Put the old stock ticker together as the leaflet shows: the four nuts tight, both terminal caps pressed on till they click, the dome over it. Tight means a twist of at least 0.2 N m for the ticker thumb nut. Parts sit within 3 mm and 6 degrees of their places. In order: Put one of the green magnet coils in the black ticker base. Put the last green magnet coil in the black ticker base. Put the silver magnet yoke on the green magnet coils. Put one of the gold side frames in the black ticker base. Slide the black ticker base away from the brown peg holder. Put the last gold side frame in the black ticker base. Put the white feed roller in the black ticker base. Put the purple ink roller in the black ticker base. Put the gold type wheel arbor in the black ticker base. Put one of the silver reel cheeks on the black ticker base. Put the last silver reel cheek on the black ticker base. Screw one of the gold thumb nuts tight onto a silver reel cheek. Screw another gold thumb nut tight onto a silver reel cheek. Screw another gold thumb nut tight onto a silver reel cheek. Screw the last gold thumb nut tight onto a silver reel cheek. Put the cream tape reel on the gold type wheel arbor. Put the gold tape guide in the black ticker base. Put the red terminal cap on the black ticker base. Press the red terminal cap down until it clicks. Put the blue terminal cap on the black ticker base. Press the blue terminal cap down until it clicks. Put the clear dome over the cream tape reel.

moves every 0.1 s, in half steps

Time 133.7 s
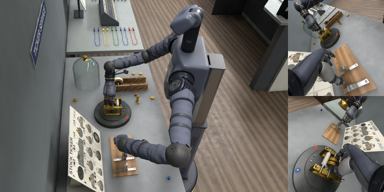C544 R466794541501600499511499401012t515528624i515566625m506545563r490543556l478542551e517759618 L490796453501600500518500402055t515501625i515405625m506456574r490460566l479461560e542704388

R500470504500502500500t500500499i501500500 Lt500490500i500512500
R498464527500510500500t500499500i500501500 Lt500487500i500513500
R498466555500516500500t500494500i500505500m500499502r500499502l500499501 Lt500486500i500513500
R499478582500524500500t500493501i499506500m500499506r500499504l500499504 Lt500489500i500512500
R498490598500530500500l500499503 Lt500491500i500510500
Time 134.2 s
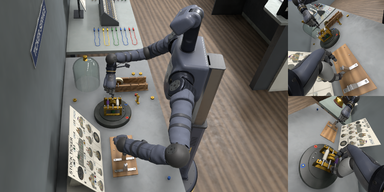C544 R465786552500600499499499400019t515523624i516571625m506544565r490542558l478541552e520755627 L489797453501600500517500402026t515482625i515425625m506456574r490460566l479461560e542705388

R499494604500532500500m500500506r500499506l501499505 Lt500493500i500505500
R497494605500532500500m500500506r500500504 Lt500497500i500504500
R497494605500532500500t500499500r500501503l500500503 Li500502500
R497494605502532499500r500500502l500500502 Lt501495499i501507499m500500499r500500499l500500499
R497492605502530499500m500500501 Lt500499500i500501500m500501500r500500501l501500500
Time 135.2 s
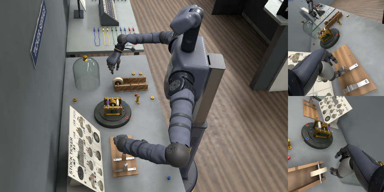C544 R464783604500600500447500415023t515520624i515573625m506543574r490540565l479540559e549739653 L490796453501600500517500402015t515475625i515432625m506457575r490460566l479461560e542705388

R498500516
hold
R499500498500500500500
hold
R502500499 L500504500
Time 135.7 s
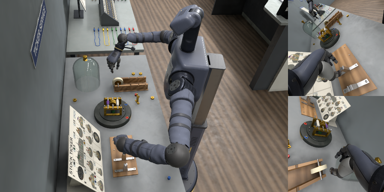C544 R464783606500600500445500417023t515520624i515573625m506543574r490540566l479539560e549738654 L489797453501600500517500402015t515475625i515432625m506457575r490460566l479461560e542705388

L500518500
L500534500
L500546500
L499550498499500503500
L500544500
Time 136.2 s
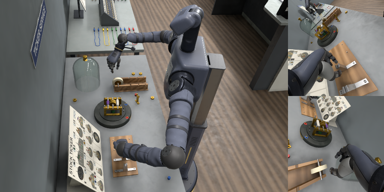C544 R464783606500600500445500417023t515520624i515573625m506543574r490540566l479539560e549738654 L489807453500600500517500402015t515475625i515432625m506457575r490460566l479461560e539710389

L502532499
L500514500500500500500
L500504500
hold
Lt500494500i500505500
hold
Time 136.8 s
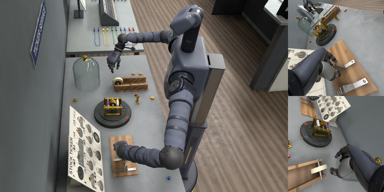C544 R464783606500600500445500417023t515520624i515573625m506543574r490540566l479539560e549738654 L489810453500600500517500402014t515473625i515433626m506457575r490460566l479461560e537712390

Lt500494500i500505500
Lt500495500i500506500
Lt500496500i500505500
Lt500495500i501506500
Lt500498499i501503499
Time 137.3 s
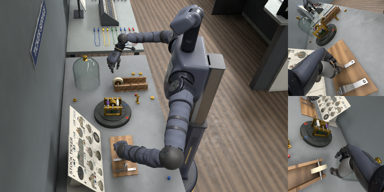C544 R464783606500600500445500417023t515520624i515573625m506543574r490540566l479539560e549738654 L489810453500600500517500402003t515466625i516440626m506457575r490460566l479461560e537712390

Lt500493497i501507497m500500498r500500498l500500499
Lt501488496i502512496m500500497r500500497l500500497
Lt501486495i502514495m500500497
Lt501487496m500500497r500500497l501500497
Lm500500497r500500497l501500497
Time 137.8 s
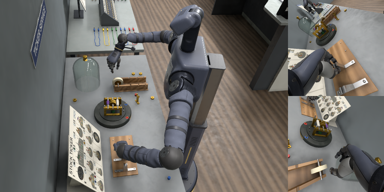C544 R464783606500600500445500417023t515520624i515573625m506543574r490540566l479539560e549738654 L489810453500600500517500402001t515465624i516441625m506456571r490460563l479461557e537712390

Lm500500497
Lm500500497r500500497l500500498
Lm500500497l500500498
Lm500500497r499500497
hold
L500496500m500500497r500499498l500499499
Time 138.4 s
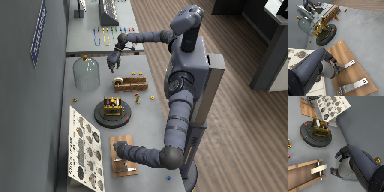C544 R464783606500600500445500417023t515520624i515573625m506543574r490540566l479539560e549738654 L489810453500600500517500402002t515465624i516442625m506456566r490461558l479461553e537712390

L500486500
L500472500
L499454503m500499498r499499499l500499499
L495444515
L485450549500502500500
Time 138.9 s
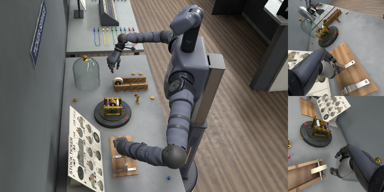C544 R464783606500600500445500417023t515520624i515573625m506543574r490540566l479539560e549738654 L489802454500600500517500401002t515465624i516442625m506455563r490459557l478459551e540708389

L476458581r500498499l500499499e461520511
L471464595500502500500e445530518
L469466599500502500500e438536523
L473468599e434538529
L472466597500502500500
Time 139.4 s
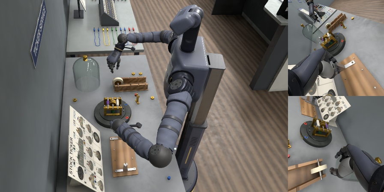C544 R464783606500600500445500417023t515520624i515573625m506543574r490540566l479539560e549738654 L482792479500600500515500401002t515465624i516442625m506455562r490457556l478458551e525716394

L472466597
L472468597502502499500
L472468597502502499500
L470466598
L472466597501502502500
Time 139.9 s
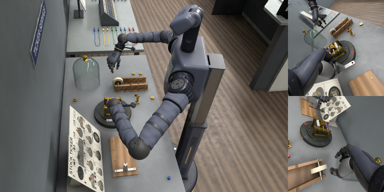C544 R464783606500600500445500417023t515520624i515573625m506543574r490540566l479539560e549738654 L474783506501600500514500401002t515465624i516442625m506455562r490457556l478458551e505726409

L472466597e427510575
L473468595500502500500
L476474585500502500500
L483492561
L490506534
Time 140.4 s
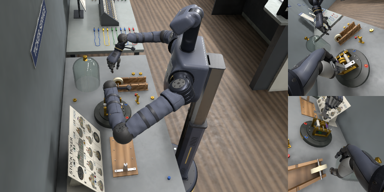C544 R464783607500600500445500417023t515520624i515573625m506543574r490540566l479539560e549738654 L467777530501600500512500401002t515465624i516442625m506455562r490457556l478458551e488728429

L496508512
L501502502
hold
hold
hold
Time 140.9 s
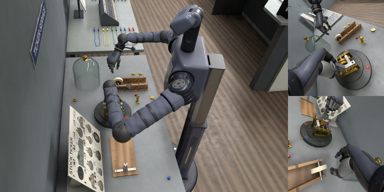C544 R464783606500600500445500417023t515520624i515573625m506543574r490540566l479539560e549738654 L467778531500600500512500401002t515465624i516442625m506455562r490457556l478458551e488729430

L500502500
L499508498501500497500t502487496
L501510497502498495500
L501510497
L499510498
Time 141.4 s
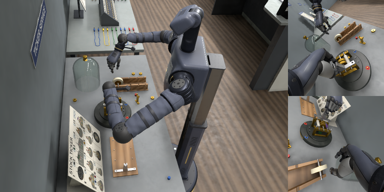C544 R464783606500600500445500417023t515520624i515573625m506543574r490540566l479539560e549738654 L467780531503600501513501401002t515465624i516442625m506455562r490457556l478458551e488730430

L500510500
L501508502
L500510500
L502510499
L502506499
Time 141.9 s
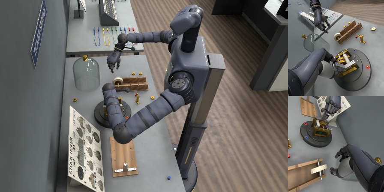C544 R464783606500600500445500417023t515520624i515573625m506543574r490540566l479539560e549738654 L466783531502600501513501401002t515465624i516442625m506455562r490457556l478458551e489732430

hold
hold
L503498497
L503496497
L503494501
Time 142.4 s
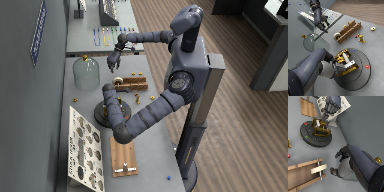C544 R464783606500600500445500417023t515520624i515573625m506543574r490540566l479539560e549738654 L466783531503600501513501401002t515465624i516442625m506455562r490457556l478458551e489732430

L505496507
L503498503
L503500497
L497500499
L493500503
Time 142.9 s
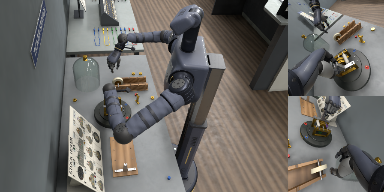C544 R464783606500600500445500417023t515520624i515573625m506543574r490540566l479539560e549738654 L467783531503600501513501401002t515465624i516442625m506455562r490457556l478458551e489732430

L496500501
L502500499
R500500500 L504500499
hold
hold
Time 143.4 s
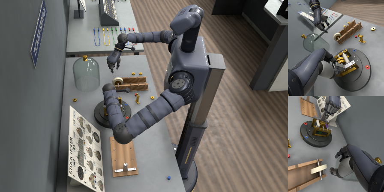C544 R464783606500600500445500417023t515520624i515573625m506543574r490540566l479539560e549738654 L467784531503600501513501401002t515465624i516442625m506455562r490457556l478458551e489732431

hold
L500500500
L500504500
L502506499
hold
hold
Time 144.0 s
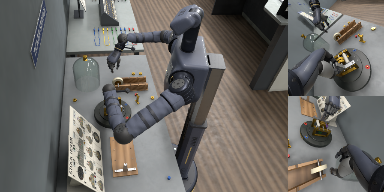C544 R464783606500600500445500417023t515520624i515573625m506543574r490540566l479539560e549738654 L466785531502600501513501401002t515465624i516442625m506455562r490457556l478458551e489732431

hold
Lt502493498i501506498
Lt501500500i500500501
Lt500502500i500499500
Lt500503500i500498500
L500502500t500504500i500497499
Lt500505500i499494500m500500502r500501502l500501501
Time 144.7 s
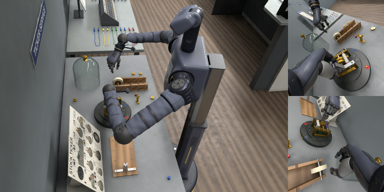C544 R464783606500600500445500417023t515520624i515573625m506543574r490540566l479539560e549738654 L467785531503600501513501401007t515469624i516439626m506455562r490457556l478458551e489733431

Lm500501507r500503503l501502505
Lm500501505r500502506l500501504
Lm500501507r500501504l501502504
Lm500500505r500500503l501501504
L500490500m500500505r500500502l501501504
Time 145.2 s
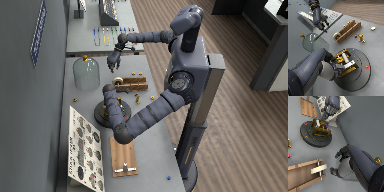C544 R464783606500600500445500417023t515520624i515573625m506543574r490540566l479539560e549738654 L467785531503600501513501401012t515473624i515434626m507457571r490460562l479461556e489733431

L500474500r500500502
L501456493t500502500i500498500m500500502r500500502
L506444478r500500502l500500501
L513458452r500500502e516468455
L522490420
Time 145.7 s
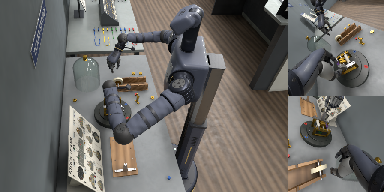C544 R464783607500600500445500417023t515520624i515573625m506543574r490540566l479539560e549738654 L468774526502600501513501401015t515475624i515432626m507456574r490460565l479461559e490727425

L529518400500498500500
L529526396
L529526396
L530524397498500501500
L528524398
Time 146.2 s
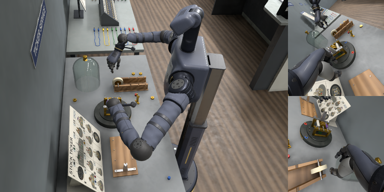C544 R464783606500600500445500417023t515520624i515573625m506543574r490540566l479539560e549738654 L476780498501600501514501401015t515475624i515432626m507456574r490460566l479461560e511722403

L528524398500498500500
L527524396
L529526396
L527526396498498501500
L527524396
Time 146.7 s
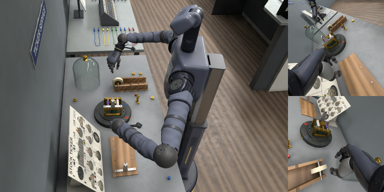C544 R464783606500600500445500417023t515520624i515573625m506543574r490540566l479539560e549738654 L483787469501600501516501401015t515475624i515432626m507456574r490460566l479461560e534710391

L528524398
L527524396
L528526398498498501500
L526528403
L521532425
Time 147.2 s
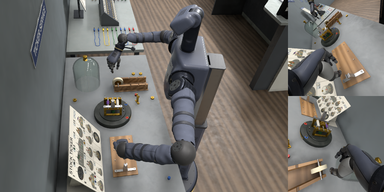C544 R464783606500600500445500417023t515520624i515573625m506543574r490540566l479539560e549738654 L491794441500600500517500401015t515475624i515432626m507456574r490460566l479461560e547698388

L511538459
L504532483
hold
L500502500
hold
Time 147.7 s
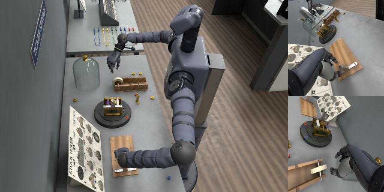C544 R464783606500600500445500417023t515520624i515573625m506543574r490540566l479539560e549738654 L492800435500600500517500401015t515475624i515432626m507456574r490460566l479461560e547699388

L501500502
hold
hold
L498500501
L499500503
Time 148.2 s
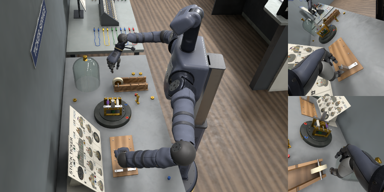C544 R464783606500600500445500417023t515520624i515573625m506543574r490540566l479539560e549738654 L492800436500600500517500401015t515475624i515432626m507456574r490460566l479461560e546699388

hold
hold
hold
L500514500
L500530500
L503538501
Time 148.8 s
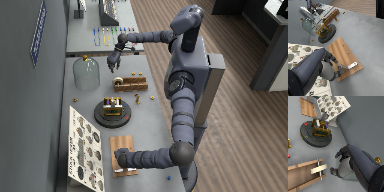C544 R464783606500600500445500417023t515520624i515573625m506543574r490540566l479539560e549738654 L492803436500600500517500401015t515475624i515432626m507456574r490460566l479461560e545701388

L503538501
L500530500
L500520500
L502510499
L500504500
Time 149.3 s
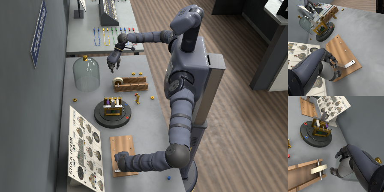C544 R464783606500600500445500417023t515520624i515573625m506543574r490540566l479539560e549738654 L492810436500600500517500401015t515475624i515432626m507456574r490460566l479461560e542706388

hold
Lt500496500i500506500
Lt500495500
Lt500495500i500507500
Lt500496500i501507500
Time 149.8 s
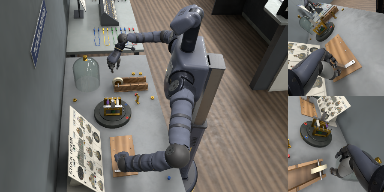C544 R464783606500600500445500417023t515520624i515573625m506543574r490540566l479539560e549738654 L492811436500600500517500401008t515470624i515438626m507456574r490460566l479461560e542706388

Lt500496500i501507500
Lt500496500i501507499
Lt500500499i500503499
Lt500495498i501507497m500500499
Lt501489497i502512496m500500497r500500497l500500498
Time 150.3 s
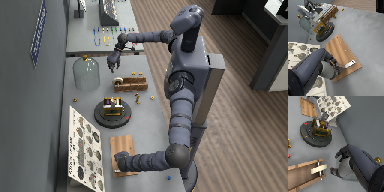C544 R464783606500600500445500417023t515520624i515573625m506543574r490540566l479539560e549738654 L492810436500600500517500401004t515469624i516443626m507456574r490460566l479461560e542706388

Lt501485496i502514495l501500497
Lm500500497r500500497
Lm500500497r500500497l501499497
Lm500500497r500500497
Lm500500497r500500497l500500498
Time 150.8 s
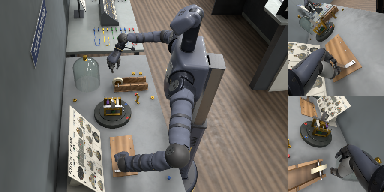C544 R464783606500600500445500417023t515520624i515573625m506543574r490540566l479539560e549738654 L492811436500600500517500401002t515467624i516443626m507456569r490460561l479460555e542706388

Lm500500497r500500497l500500498
hold
Lm500500497r500499498l500499498
hold
hold
L502498499t502487496m500499498r499499499l500499499
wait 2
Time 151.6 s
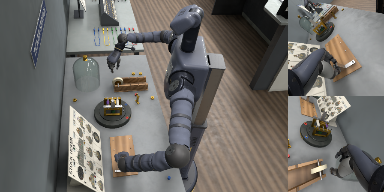C544 R464783606500600500445500417023t515520624i515573625m506543574r490540566l479539560e549738654 L492810436500600500517500401003t515467624i516444626m507455563r490458556l478458551e542706388

Lr500499499l500499499
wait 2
L500488500
L500472500
L499454498
L501436502
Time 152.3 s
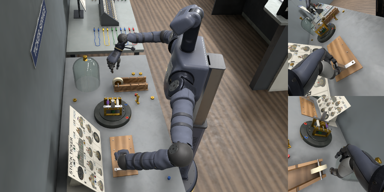C544 R464783606500600500445500417023t515520624i515573625m506543574r490540566l479539560e549738654 L492803436500600500517500401003t515467624i516444626m507455563r490458556l478458551e545702388

L499418513
L494410528
L486428557
L480450584
L475464598502502499500
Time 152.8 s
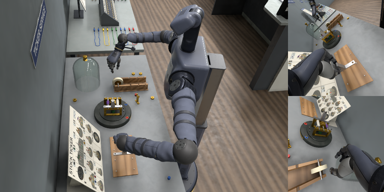C544 R464783606500600500445500417023t515520624i515573625m506543574r490540566l479539560e549738654 L489785450500600500517500401003t515467624i516444626m507455563r490458556l478458551e548697387

L474470601
L474472601500502500500
L476470600e433546516
L476468600e426540521
L476468600
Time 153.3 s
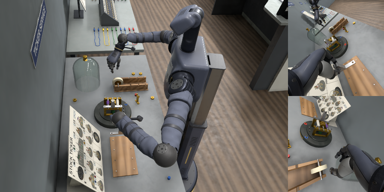C544 R464783606500600500445500417023t515520624i515573625m506543574r490540566l479539560e549738654 L482777478500600500515500401003t515467624i516444626m507455563r490458556l478458551e531710391

L476472602502502499500
L476470602
L476470600
L476470600
L476470600500502500500e411520573
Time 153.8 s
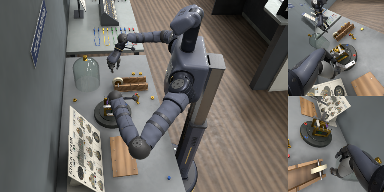C544 R464783606500600500445500417023t515520624i515573625m506543574r490540566l479539560e549738654 L475769506500600500514500401003t515467624i516444626m507455563r490458556l478458551e507722406

L476468600e414512580
L476468600501502502500e421510583
L476470600e429506587
L476472600e436500593
L475478598500502500500
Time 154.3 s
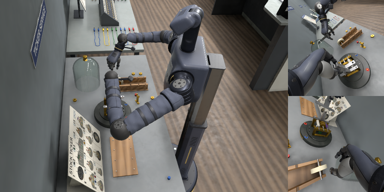C544 R464783606500600500445500417023t515520624i515573625m506543574r490540566l479539560e549738654 L468762534500600500512500401003t515467624i516444626m507455563r490458556l478458551e486724430

L479500597
L480526590
L484554562
L492574533
L498564512
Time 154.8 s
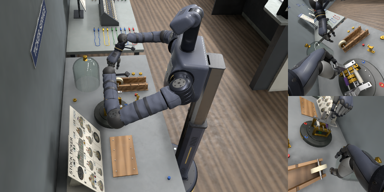C544 R464783607500600500445500417023t515520624i515573625m506543574r490540566l479539560e549738654 L464774552501600499511499401003t515467624i516444626m507455563r490458556l478458551e480729449

L500542500
L500520496
L501506497
hold
hold
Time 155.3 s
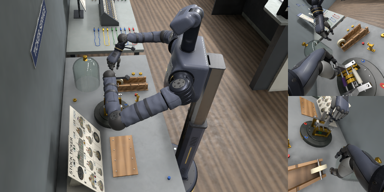C544 R464783606500600500445500417023t515520624i515573625m506543574r490540566l479539560e549738654 L464778552500600500512500401003t515467624i516444626m507455563r490458556l478458551e481733449

hold
L498502501499502498500
L498504501498502494500
L498506501
L498508501
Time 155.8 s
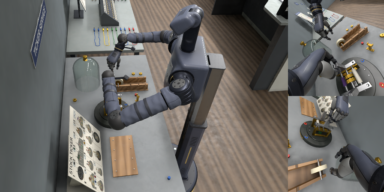C544 R464783606500600500445500417023t515520624i515573625m506543574r490540566l479539560e549738654 L464780552503600499511499401003t515467624i516444626m507455563r490458556l478458551e481733450

L502510499
L502510499
L500510500499500498500
L500508500
L500508500
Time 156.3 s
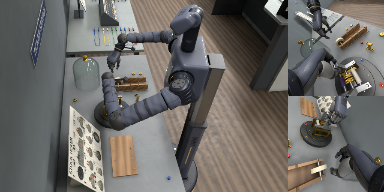C544 R464783606500600500445500417023t515520624i515573625m506543574r490540566l479539560e549738654 L464783552504600499511498401003t515467624i516444626m507455563r490458556l478458551e482734451

L500510500
L502506499
hold
hold
hold
L500502500
